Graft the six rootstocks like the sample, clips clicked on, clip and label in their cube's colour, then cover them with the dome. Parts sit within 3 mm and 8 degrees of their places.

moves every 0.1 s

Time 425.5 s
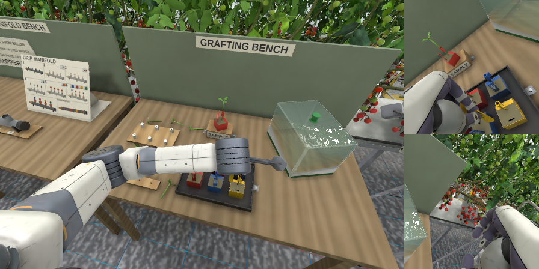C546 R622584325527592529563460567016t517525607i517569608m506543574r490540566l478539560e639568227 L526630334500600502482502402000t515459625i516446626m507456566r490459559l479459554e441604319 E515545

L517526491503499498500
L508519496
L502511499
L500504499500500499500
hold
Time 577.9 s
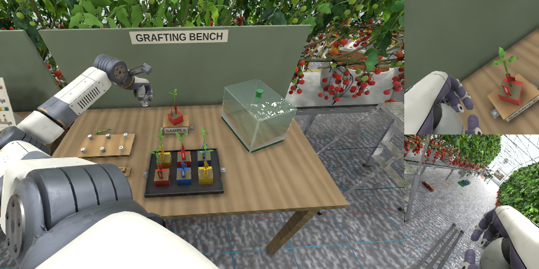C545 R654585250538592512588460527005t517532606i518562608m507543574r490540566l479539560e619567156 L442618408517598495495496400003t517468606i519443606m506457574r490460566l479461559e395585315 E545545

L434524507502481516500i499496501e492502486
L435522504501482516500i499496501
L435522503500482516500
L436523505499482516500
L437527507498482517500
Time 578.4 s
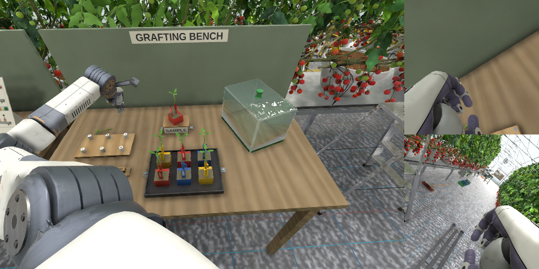C545 R654585250538592512588460527005t517532606i518562608m507543574r490540566l479539560e619567156 L410628411492600497526499404005t517468606i518439607m506457574r490460566l479461559e393585310 E545545

L437529508497482517500e501489509
L441530507497482517500e504487515
L446530506497483517500e507485520
L459528505497486514500
L472526505497490511500
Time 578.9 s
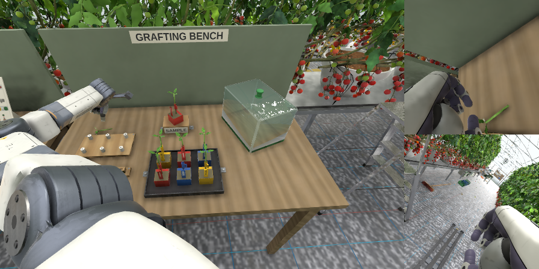C545 R654584250538592512588460527005t517532606i518562608m507543574r490540566l479539560e619567156 L386641413471595487549503413005t517468606i518438607m506457574r490460566l479461559e395580317 E545545

L485520504499494507500
L492515502
L497509501
hold
hold
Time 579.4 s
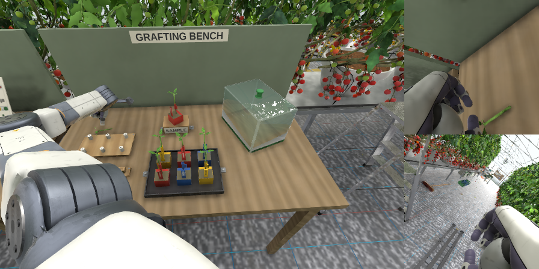C546 R654584250538592512588460527005t517532606i518562608m507543574r490540566l479539560e619567156 L381648414466593485554506416005t517468606i518438607m506457574r490460566l479461559e398579322 E545545

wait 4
L501500500
hold
hold
hold
L502505500498499500500
L502510500496499500500
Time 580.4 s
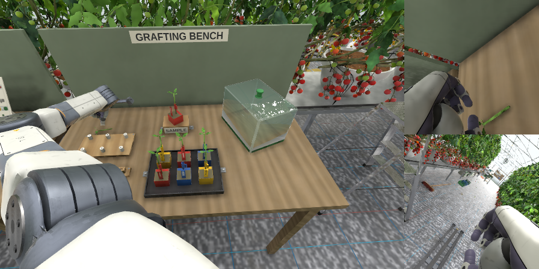C546 R654584250538592512588460527005t517532606i518562608m507543574r490540566l479539560e619567156 L382648414466593484554505416005t517468606i518438607m506457574r490460566l479461559e398579322 E545545

L503514501495498501500
L502515501495498501500
L502516501
L501516501498499500500
L500517501
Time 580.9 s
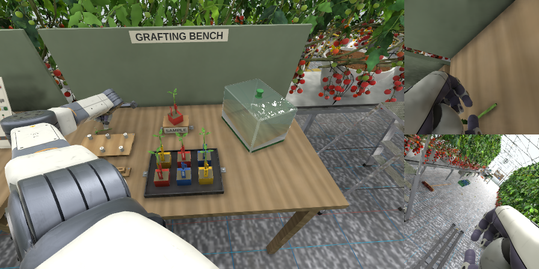C546 R654584250538592511588460527005t517532606i518562608m507543574r490540566l479539560e619567156 L383655414466591477556500417005t517468606i518438607m506457574r490460566l479461559e403581327 E545545

L500516502
L500514501
L501512501
L501509500
L500507500
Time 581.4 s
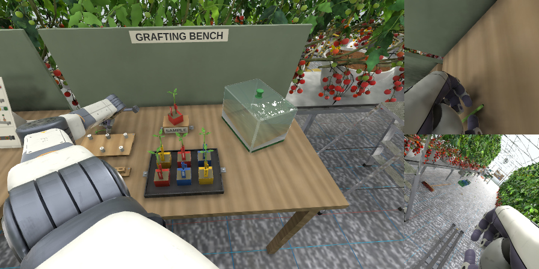C546 R654584250538592512588460527005t517532606i518562608m507543574r490540566l479539560e619567156 L383662414466591477556500417005t517468606i518438607m506457574r490460566l479461559e407587328 E545545

hold
hold
hold
Lt500495500i500504501
hold
Li500505500
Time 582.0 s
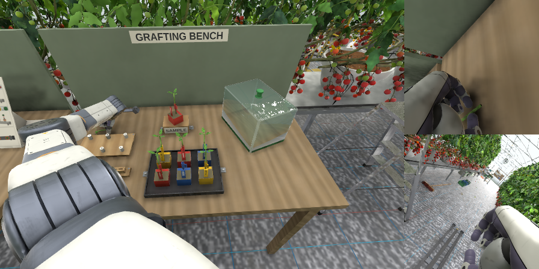C546 R654584250538592512588460527005t517532606i518562608m507543574r490540566l479539560e619567156 L383662415466591477556500417001t517464606i518441608m506457574r490460566l479461559e407587328 E545545

Li501505500
Li500505500
Lt500504500i500505500
Lt500502500i500501500
Lt500499499i500501499m500500498r500500498l500500499
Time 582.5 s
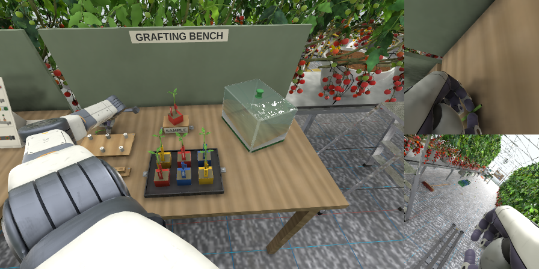C546 R654584250538592512588460527005t517532606i518562608m507543574r490540566l479539560e619567156 L383662415466591477556500417000t517465606i519447608m506457574r490460566l479461559e407587328 E545545

Li500501499m500500497r500500497l500500497
L500500500m500500497
L500498500t500498499m500500497r500500497l500500498
L500496500m500500497r500499498l500500498
L500494500i500502499
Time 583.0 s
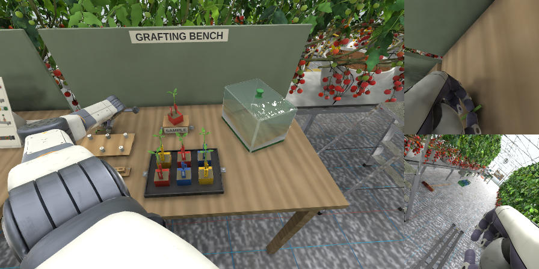C546 R654584250538592512588460527005t517532606i518562608m507543574r490540566l479539560e619567156 L383662414466591477556500417000t517463606i519447607m506456570r490460562l479460556e407587328 E545545

L500492500t501498500r500499499
L500489500e495487501
L500486499e493483500
L500484499l500499500e493484500
L500486498
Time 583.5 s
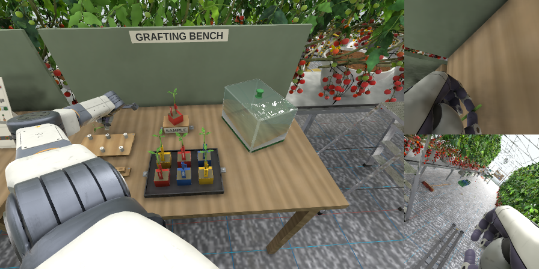C546 R654584250538592512588460527005t517532606i518562608m507543574r490540566l479539560e619567156 L383657414466591477556500417000t518463606i519447607m506457569r490459561l478460555e404581328 E545545

L500489500
hold
hold
L500500500
hold
hold
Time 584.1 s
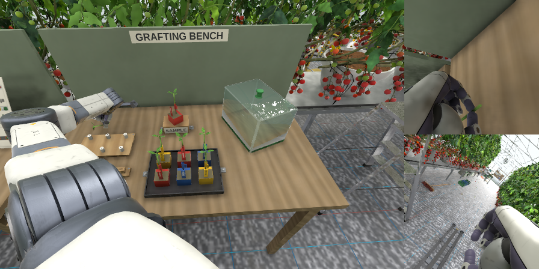C546 R654584250538592512588460527005t517532606i518562608m507543574r490540566l479539560e619567156 L383654414466591477556500417000t518463606i519447607m506457569r490459561l478460555e403579327 E545545

L501495499
L504490499499502500500
L512485498495506499500
L522483496491511497500
L536480494488516495500
